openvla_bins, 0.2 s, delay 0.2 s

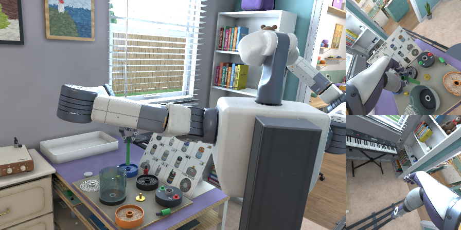R 480 -104 1366, -7 96 26, 4 -26 97, 96, tips 15 -12 123, 21 106 124, 4 106 125, -13 107 122, -28 104 102. L -188 105 1164, -7 96 26, -85 8 -53, 8, tips 15 -34 124, 24 -55 125, 6 -58 125, -10 -41 56, -22 -41 51. Camera 710, 7 -96 -26

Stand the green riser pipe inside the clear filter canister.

128 128 128 128 128 128 255 128 128 128 128 128 128 128 128 128 128 128 128 128 128 128 119 138 130 128 128 128 0 128 128 128 128 128 128 128 128 128 128 128 128 128 128 128
